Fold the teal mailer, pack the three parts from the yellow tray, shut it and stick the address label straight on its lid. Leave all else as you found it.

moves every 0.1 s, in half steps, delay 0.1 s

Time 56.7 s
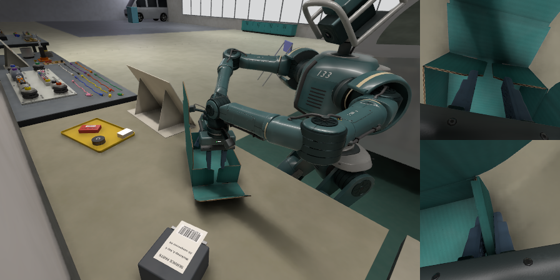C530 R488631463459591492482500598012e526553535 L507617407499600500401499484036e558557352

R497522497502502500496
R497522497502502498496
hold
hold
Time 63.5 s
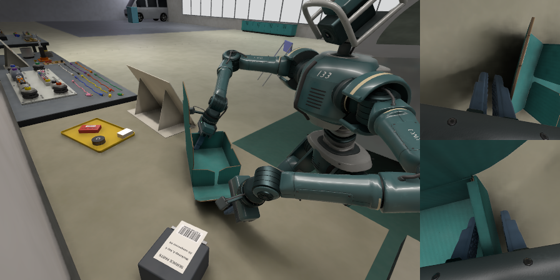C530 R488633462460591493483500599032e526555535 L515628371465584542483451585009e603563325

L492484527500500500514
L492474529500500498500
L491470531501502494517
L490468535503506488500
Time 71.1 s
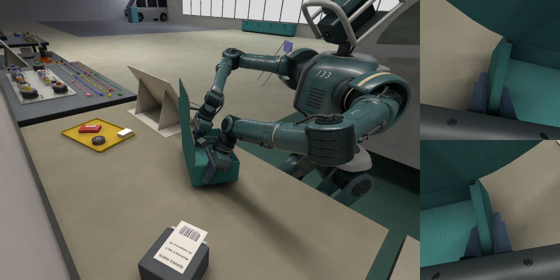C530 R482627458460591489473500596009e525552533 L497627401459591488472500596009e561555349

R451498442500472500500 L505502460498460500500
R451500442500472500500 L503506460498460500500
R453502445500472500500 L502510462496462499504
R458506450502476500500 L502518472496472499500
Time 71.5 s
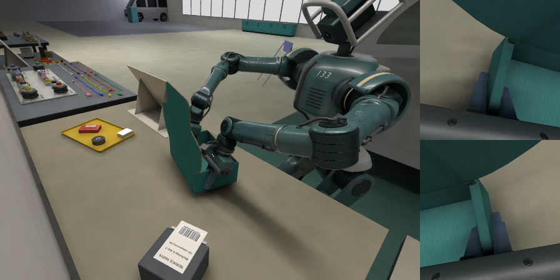C530 R471627446463591480453500588009e523555523 L498627393463591481450498587010e562555347

R464510458502480500500 L502528480495482497510
R478516471500486500500 L503532486489490494504
R487522485498492500505 L504528493488496491500
R495524497502498502500 L505524497491498494500
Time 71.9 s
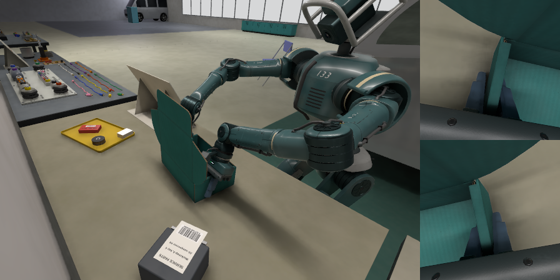C530 R464630438466591477441499581010e523560512 L499632390467591474442503581014e561558348

R495526503509500506500 L505530497
R498526502507500506500 L505532497
R498530500 L505532497496500499503
R500532500 L503534497
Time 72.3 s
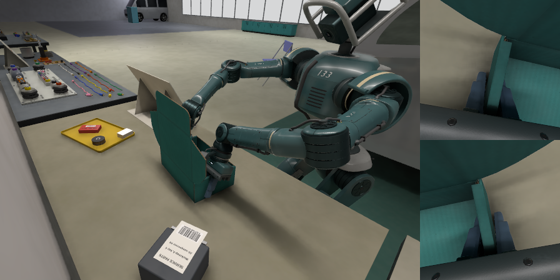C530 R464633438462590479441494581014e523561510 L499633390469591472441505581014e560558350

R500532500502500498503 L503532497496500501507
R500532500 L503524497497498503500
R498532498500500500504 L500514498499498506510
R498524498496500499500 L498504500501500506500
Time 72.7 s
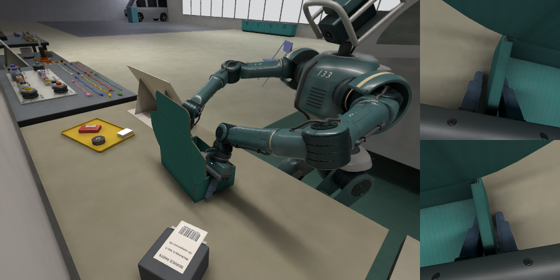C530 R464633438464591480441494580021e523562509 L499633390470592474441504580026e560558350

R499514496494500499511 L498494502502500509500
R499502496492500498500 L498492502
R499492496492500498500
R499492496
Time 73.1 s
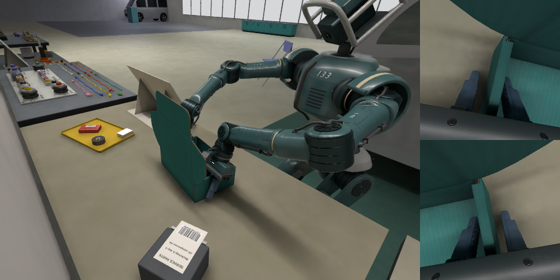C530 R464633438466591477441499580032e523562511 L499632390467591475440500580031e561558348

hold
R500498500
hold
hold
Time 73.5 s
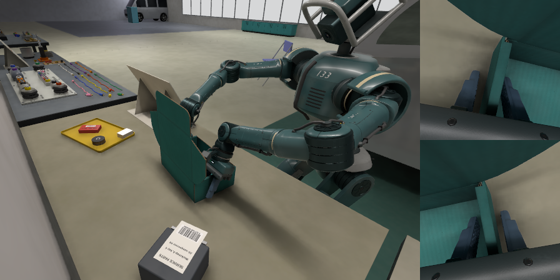C530 R464632437466591476441499580032e523561511 L499631390466591475440500580031e561558348

hold
R500502500
hold
R502502500
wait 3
R509478508500502498500 L509478506500500498500
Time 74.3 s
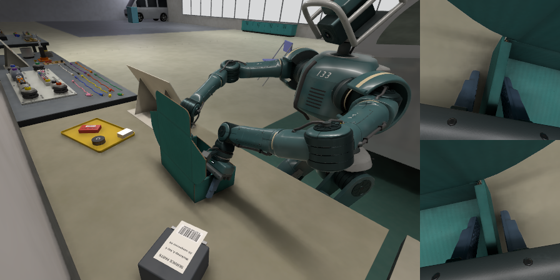C530 R464632437466591476441499580032e523561511 L499631390466591475440500580031e561558348

R519452514501502496500 L519452514503500497500
R528430520506500489500 L528430520508500490500
R534422524512500482500 L534422524512500482500
R532422523512500480500 L534424524514500481500
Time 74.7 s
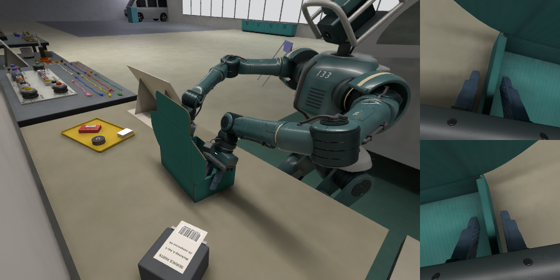C530 R468623440470593478441500581032e523555516 L502622393470593478441500580031e563554347

R528432520512500482500 L528434520512500484500e507466497
R518460512508500490500 L515460514506500489500
R507488504
L500502500
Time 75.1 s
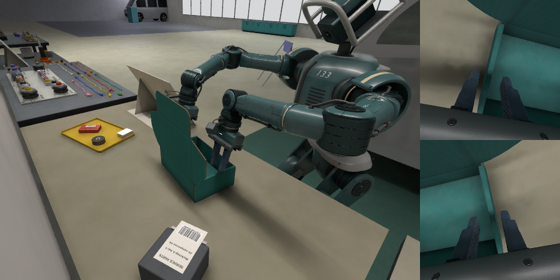C530 R474609445480597486441500581032e523547517 L508608397480597485441500581031e564547346

hold
hold
L500500500
R510500502 L503500488
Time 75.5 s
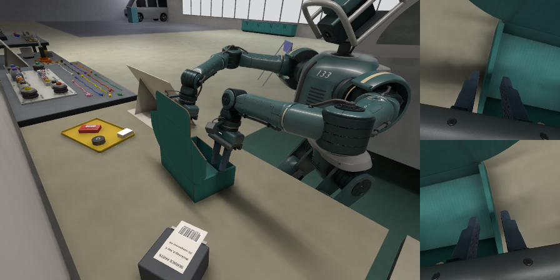C530 R474609445481597486441500581032e523547517 L508608397481597485441500581031e564547346

R530500504 L504500470
R548500506 L508500453
R558500508 L510500443
R557500510e506484530 L509500441
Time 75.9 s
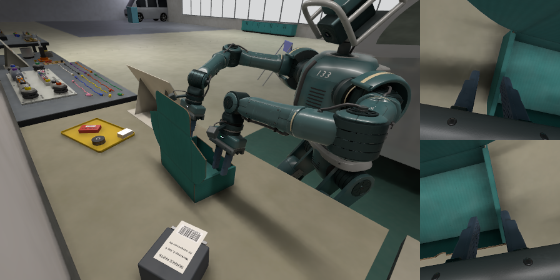C530 R482609446480597486441500581032e524546520 L510608390481597485441500581031e568547342

R551500509e506482522 L507500448
R536500504 L506502464
R516500501 L503500484
hold
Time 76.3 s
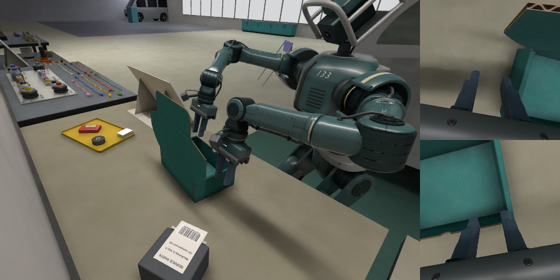C530 R491609447480597486441500581032e525543526 L511608380481597485441500580031e576548336

hold
hold
R500496500 L500496500
R500484500e500486502 L500484500e500480500
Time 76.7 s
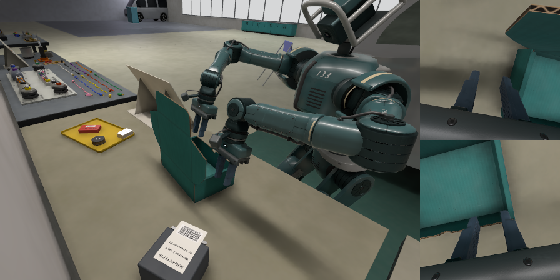C530 R491609447481597486441500581032e525543526 L511608380481597485441500580031e576548336

R498468500e500468502 L500468500e500464500
R500456500e500454500 L500456500e500454500
R500448500e502450500 L500450500e502452500
R500452500e502456502 L500452500e502458500
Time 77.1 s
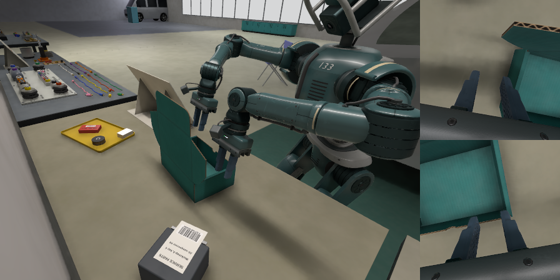C530 R491599447481597486441500581032e525534526 L511599380481597485441500581031e576539336

R500460500e500462502 L500460500e500462500
R500460500e500460502 L500460500e500460500
R500462500e500460500 L500462500e500460500
R500474500e500468500 L500474500e500466500
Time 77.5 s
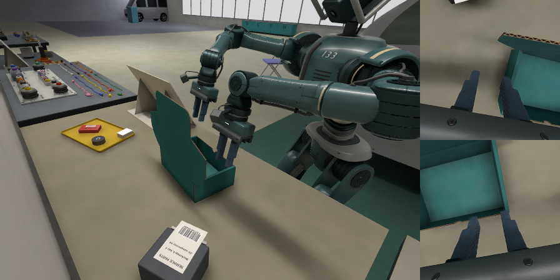C530 R491591447481597486441500581032e525527526 L511590380481597485441500581031e576532336

Re500486502
hold
hold
hold
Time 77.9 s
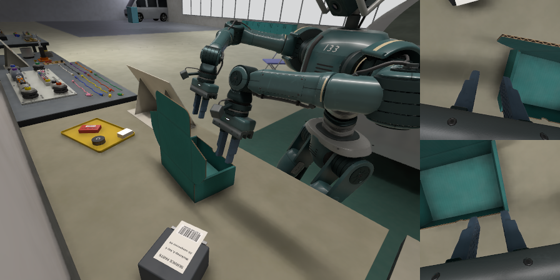C530 R491589447481597486441500581032e525523526 L511589380481597485441500580031e576527336

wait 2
B500498503
B500495506
B500492510
B500489514
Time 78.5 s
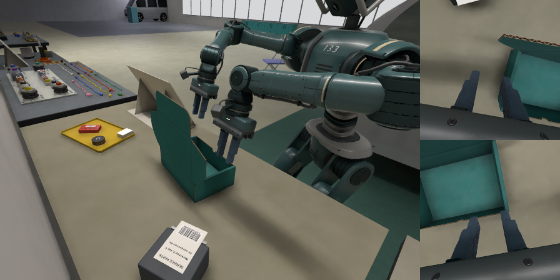C530 R491589447481597486440500580032e523523526 L512588380481597485440500580031e578528337

B501487518
B501484521
B501481525
B501479528
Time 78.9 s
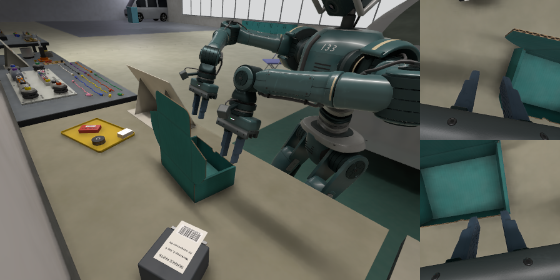C530 R491589446482597485436500577032e519523526 L515588380482597484436500577031e582528340

B502477531
B502474534
B502472538
B502470540
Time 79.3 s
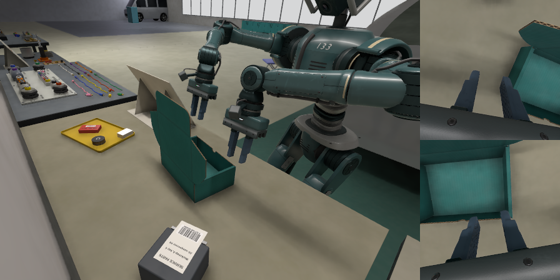C530 R490589443483597483429500571032e511523526 L520588380483597483429500570031e591528347

B503468542
B503466544
L499500502 B503465546
B503464548
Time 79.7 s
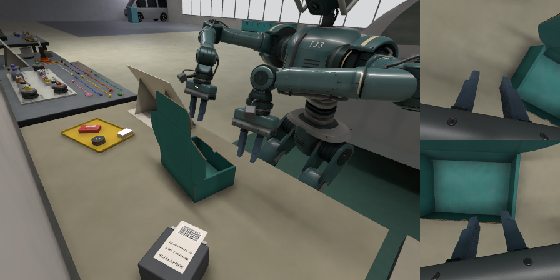C530 R490589440485597481421500561032e500523525 L528588381486597481420500561031e602528357

B503463549
B503463550
B504462551
B504461552
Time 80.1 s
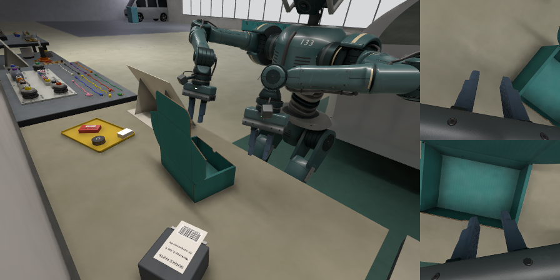C530 R490589436489597479411500547032e483523520 L537588384489597478411500546031e616528375

B503461552
B503461551
B504462551
B504462551
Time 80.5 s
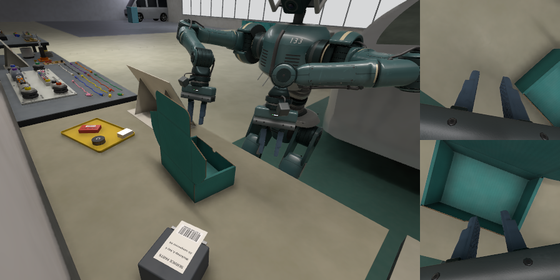C530 R490589432492597478406500534032e474523516 L545588388492597477406500533031e623528388

B503463550
B503464548
B503465546
B503466545
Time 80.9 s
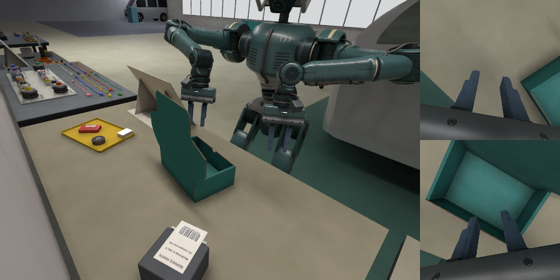C530 R491589428495597477402500519032e462523508 L552588393496597476402500518031e629528405

B502467543
B502469541
B502471538
B502473536
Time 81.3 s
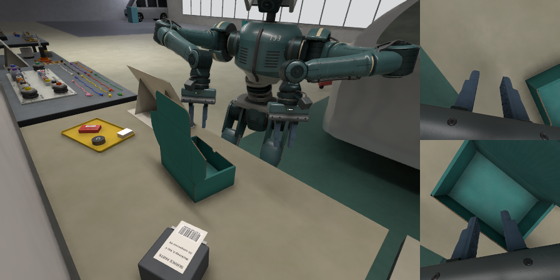C530 R493589425498597476400500506032e453523501 L557588398499597476400500505031e632528420

B502476533
B502478530
B501480526
B501483523
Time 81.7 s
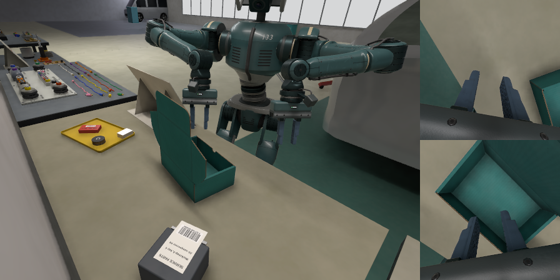C530 R494589423501597476400500495032e447523494 L561588402502597476400500495031e634528432

L500500500 B501486519
B501488515
B500491512
B500494508
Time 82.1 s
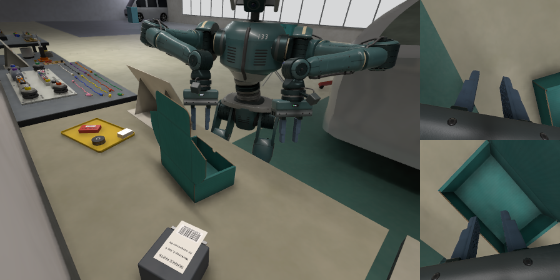C530 R495589421502597476401500489032e444523489 L563588405503597476401500489031e634528440

B500497504
hold
hold
hold
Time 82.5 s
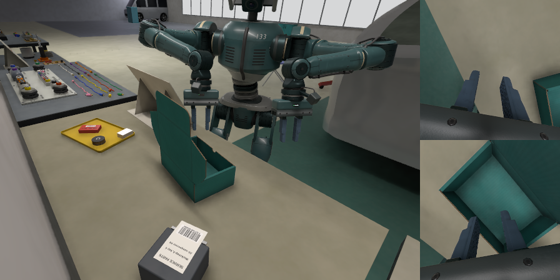C530 R496589421503597476401500488032e443523488 L564588406504597476401500487031e634528441

E491500
E467500
E434500
E407500
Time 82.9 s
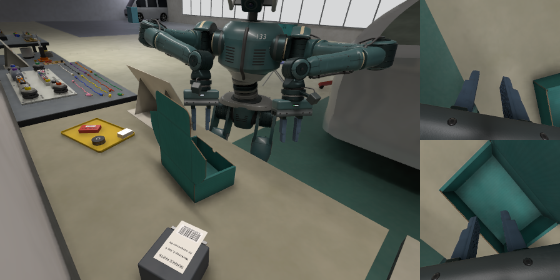C530 R496589421503597476401500488032e443523488 L564588406504597476401500487031e634528441

E396500
E405500
E434500
hold
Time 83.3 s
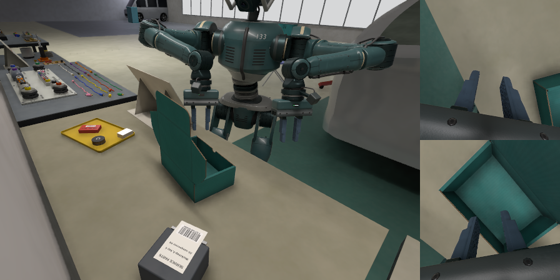C530 R496589421503597476401500488032e443523488 L564588406504597476401500487031e634528441

hold
hold
hold
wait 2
R482496521501508498503
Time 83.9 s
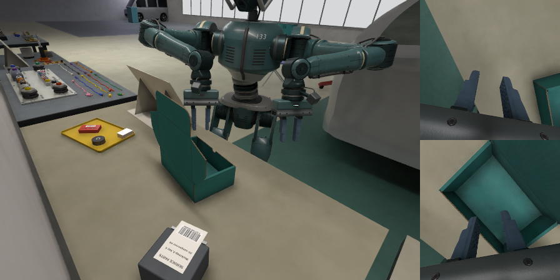C530 R496589421503597476401500488032e443523488 L564588406504597476401500487031e634528441

R461492546503518497508
R444488563502526494500
R435486571504530493505
R428488576505532494500
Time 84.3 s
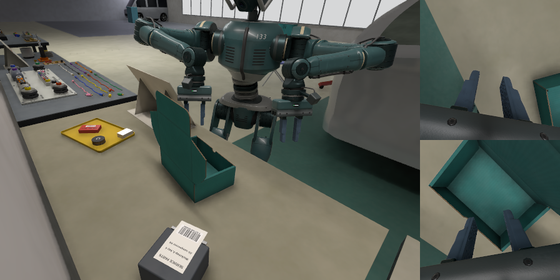C530 R488587430502597477400502500040e435522496 L564588406504597476401500487031e634528441

R423490576507532495504
R420492574507532495500e452498582
R418496569507532495505e456500586
R416498565505532497500e462504588
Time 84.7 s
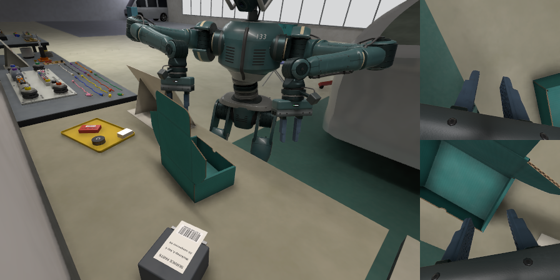C530 R471585446501598481403506524049e422521514 L564588406504597476401500487031e634528441

R415502564507532498505
R412504561507530498500
R407506558506530500505
R405508553504530501500
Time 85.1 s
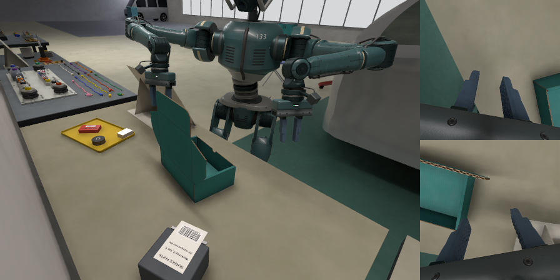C530 R452585460499599485412507547059e415524534 L564588406504597476401500487031e634528441

R406510549504530501504
R404514545504530501500
R404518542504530501505
R401520540505530504500
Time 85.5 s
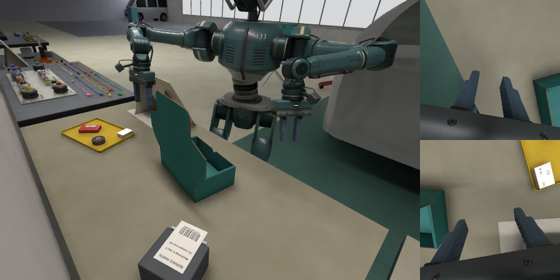C530 R431587471496599488425505566068e413529550 L564588406504597476401500487031e634528441

R401522537505530504505
R401526534503528503500
R400528531502528504500
R402532530500528506500
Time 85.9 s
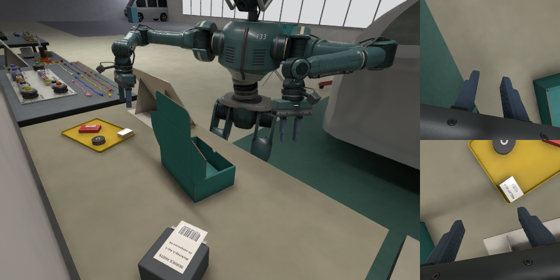C530 R409592479493599492441502581078e413533558 L564588406504597476401500487031e634528441

R403534528500528506500e502502501
R403536528500528506500e501500498
R406540528499528507500e499500492
R409544530499528507500
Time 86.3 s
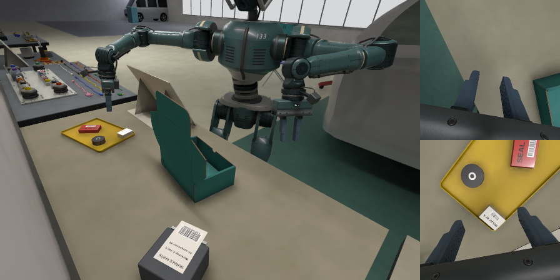C530 R387600485488599495460500592078e413534560 L564588406504597476401500487031e634527441

R415546533499526507500
R430544540499524507500
R445540543498522506500
R462534539498516506500
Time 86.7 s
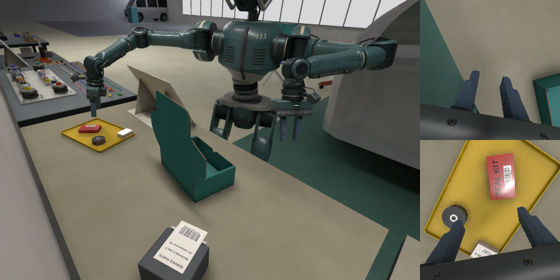C530 R369610492483598497480499598078e413535558 L564588406504597476401500487031e634527441

R476526529499512504500
R487514515
R496504505499502502500
hold
